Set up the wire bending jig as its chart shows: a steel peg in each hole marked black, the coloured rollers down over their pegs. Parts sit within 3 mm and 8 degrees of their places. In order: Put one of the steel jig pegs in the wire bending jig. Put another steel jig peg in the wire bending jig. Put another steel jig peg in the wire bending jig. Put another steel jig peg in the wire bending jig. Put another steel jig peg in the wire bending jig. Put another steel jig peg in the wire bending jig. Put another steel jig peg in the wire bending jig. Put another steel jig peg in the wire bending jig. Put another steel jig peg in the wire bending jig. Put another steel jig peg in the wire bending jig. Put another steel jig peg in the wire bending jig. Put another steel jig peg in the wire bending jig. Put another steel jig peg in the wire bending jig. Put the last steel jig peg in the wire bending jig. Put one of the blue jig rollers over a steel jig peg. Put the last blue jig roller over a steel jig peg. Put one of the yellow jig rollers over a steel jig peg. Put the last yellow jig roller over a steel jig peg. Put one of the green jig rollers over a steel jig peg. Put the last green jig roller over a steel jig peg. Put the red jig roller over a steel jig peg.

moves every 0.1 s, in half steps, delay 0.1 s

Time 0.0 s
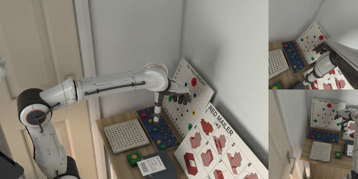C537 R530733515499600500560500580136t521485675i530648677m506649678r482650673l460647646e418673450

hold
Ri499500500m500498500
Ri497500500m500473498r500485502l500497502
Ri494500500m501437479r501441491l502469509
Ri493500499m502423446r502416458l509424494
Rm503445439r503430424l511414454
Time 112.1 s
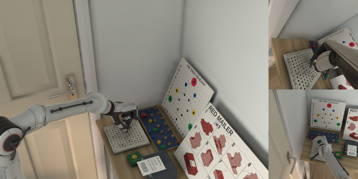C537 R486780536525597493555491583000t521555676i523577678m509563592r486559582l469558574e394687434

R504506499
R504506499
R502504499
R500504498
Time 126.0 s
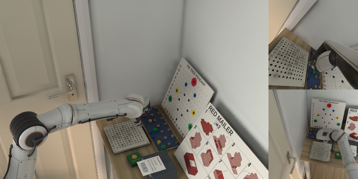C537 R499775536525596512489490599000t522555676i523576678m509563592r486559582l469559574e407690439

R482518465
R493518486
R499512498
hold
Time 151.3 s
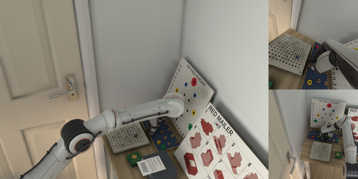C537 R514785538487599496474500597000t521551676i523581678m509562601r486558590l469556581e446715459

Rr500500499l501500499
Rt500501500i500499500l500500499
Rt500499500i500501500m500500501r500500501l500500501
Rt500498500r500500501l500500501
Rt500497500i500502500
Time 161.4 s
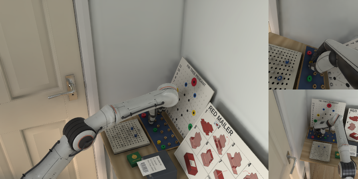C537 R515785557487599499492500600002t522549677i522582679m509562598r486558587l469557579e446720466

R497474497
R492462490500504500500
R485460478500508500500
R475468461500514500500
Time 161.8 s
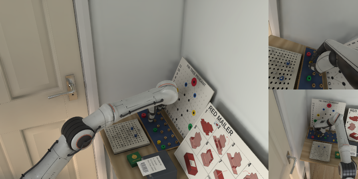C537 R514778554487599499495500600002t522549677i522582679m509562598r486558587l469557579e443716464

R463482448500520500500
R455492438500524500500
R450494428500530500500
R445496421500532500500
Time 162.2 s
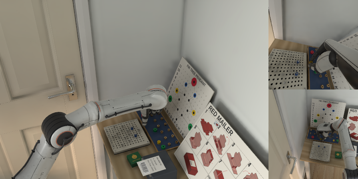C537 R505776541487599503514499599002t522549677i522582679m509562598r486558587l469557579e427699451

R442498416498532500500
R443500420498530501500
R452498433498526501500m500500499r500501499l501500499
R465500450498520501500
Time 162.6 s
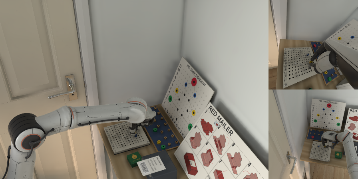C537 R493776525488599506537499593002t522549677i522582679m509562598r486558587l469557578e406689438

R477506470498512501500
R487508485
hold
R500500498498500500500
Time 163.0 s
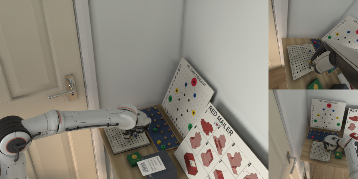C537 R490777520488599506542499591002t522549677i522582679m509562597r486559586l470557578e401688435

R500498500498500500500
hold
hold
hold
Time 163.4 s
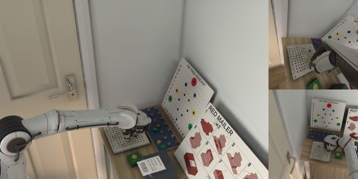C537 R490777520488599505542500591002t522549677i522582679m509562597r486559586l470557578e401688435

hold
R499500498
R499504498
R500506498
R500504498
R500504500
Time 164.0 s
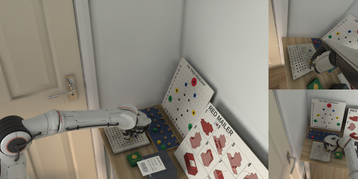C537 R490778520488599505542500591002t522549677i522582679m509562597r486559586l470557578e402688435

R500504500
R498506500
R499506498
R499508498
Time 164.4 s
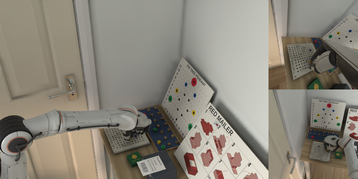C537 R490780520488599505542500591002t522549677i522582679m509562597r486559586l470557578e402688435

R500510498
R500510500
R498508500
R498506500
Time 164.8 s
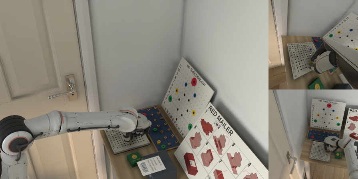C537 R490782520488599505542500591002t522549677i522582679m509562597r486559586l470557578e403689436

hold
hold
hold
Rt500503499i500498499
R499500498t500501500i500499500
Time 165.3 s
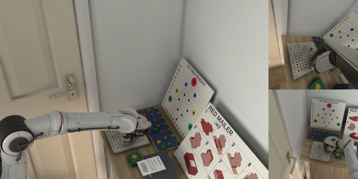C537 R490782520488599505542500591002t522549677i522582679m509562597r486559586l470557578e403689436

Rt500499500i500501500
R500498500t500498500i500502500
R500490500t500498500i500502500
R498482500t500497500i499503500
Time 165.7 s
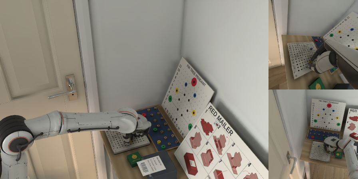C537 R490782520488599505542500591005t521547677i523583679m509562597r486559586l470557578e403689436

R499474498t500498500i499504500m500500502r500500502l500500501
R502468499t500500499m500500503r500500503l500499502
R519470498t500501500
R540476497t500501500m499500503r500500503l500500502
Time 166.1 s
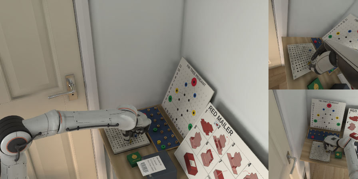C537 R492776520489599506542500591008t521546676i522587679m509562600r486559589l469556580e402688435

R566488498m499500503r500500503l500500502
R589496497m500500503l500500502
R600502495m500500503r500499502l500500502
R602504496r500499502l501500502
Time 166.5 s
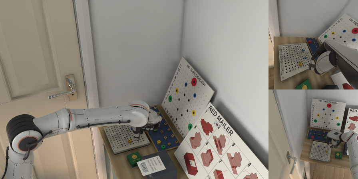C537 R507774520488599505542500591008t521546677i522587679m509562603r486559592l469556582e417692441

R583512498m500500502l501500502
R560522498r500499501
R533524498l500499501
R511522498
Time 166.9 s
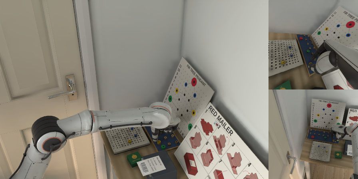C537 R524778519487599505542501591008t521546677i522587679m509562605r486557594l470556584e429698444

hold
R496502499
Rl501500500
hold
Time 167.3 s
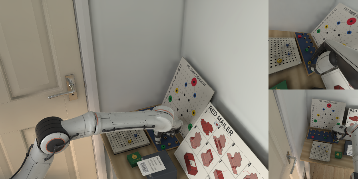C537 R524780519488599505542500591008t521546677i522587679m509562605r486557594l469555584e429698444

hold
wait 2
R500506502
R499516506
R499520504
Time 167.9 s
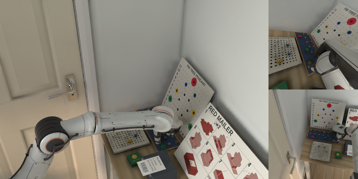C537 R524782520488599505542500591008t521546677i522587679m509562605r486557594l470555584e429699445

R498514500
R498506500
R498502500
hold
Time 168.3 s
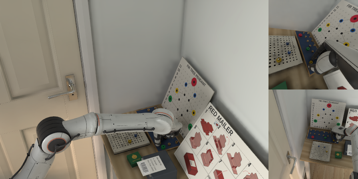C537 R524785520488599505542500591008t521546677i522587679m509562605r486557594l470555584e430699445

Ri500500499
Rt500503500i501495500
Rt500505500i501494500
Rt500506500
Rt500506500i501493500
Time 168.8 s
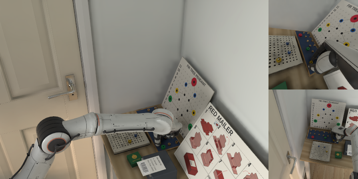C537 R524785520488599505542500591003t521548677i523583679m509562605r486557594l470555584e430699445

Rt500504498i500495498m500500499r500500499l500500499
Rm500500496r500501496l500501497
Ri501495498m500499495r500500496l501500496
Ri501496499m500500495r500500496l501501496
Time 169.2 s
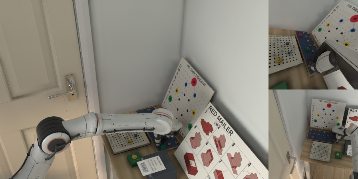C537 R524785520488599505542500591002t521548677i523582678m509562603r486557591l470556582e430699445

Rm500500496r499501496l500501497
hold
hold
R498486500
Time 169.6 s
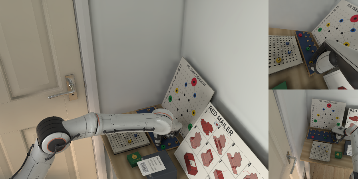C537 R524785520488599505542500591002t521548676i523581678m509562598r486558587l469557579e430699445

R496474499
R491462502500502500500
R481460510500506500500
R457468523500514500500
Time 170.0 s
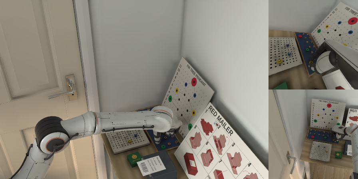C537 R523779521488599506544500590002t521548676i523581678m509562598r486558587l469557579e427697444

R437482532500522500500
R422490541500526500500t501505499m500500498r500501499l501500499
R420496542500526500500
R418498542500526498500
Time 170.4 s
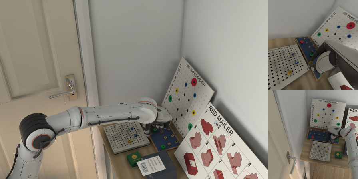C537 R509776529489599508558500581002t521548676i523581679m509562597r486558586l470557578e412691442

R418496542500528498500
R420496542500528500500
R422498543500526500500
R434498535500522500500
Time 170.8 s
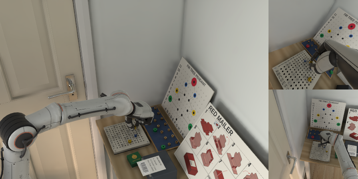C537 R490776539492599510576499565002t521548676i523581679m509562597r486559586l470557578e400688438

R446500528500518502500
R465504518500512502500
R481506510
R491504504
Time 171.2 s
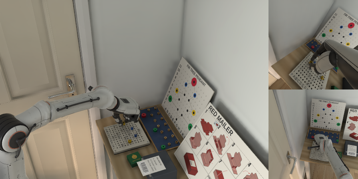C537 R481777544493599511582500558002t522548676i523581679m509562597r486559586l470557578e397688437

hold
hold
hold
R500498498
hold
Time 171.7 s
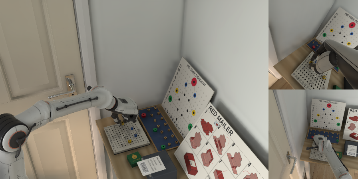C537 R481777544493599510582500558002t522548676i523581679m509562597r486559586l470557578e397688438

R500498498500502500500
hold
hold
hold
R500502498
